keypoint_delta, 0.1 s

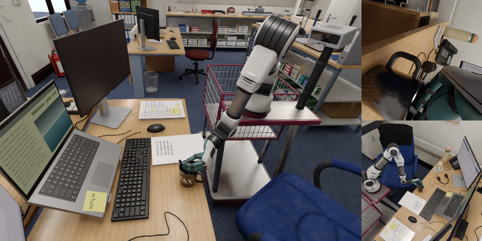R 44 601 499, -92 39 -5, 12 14 -98, 4, tips 15 35 125, 21 55 126, 3 53 126, -12 48 122. Camera 705, 2 60 80, 100 -4 0

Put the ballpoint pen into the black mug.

R500500500501501496500499504t499512496i500493497m501495497r500499499
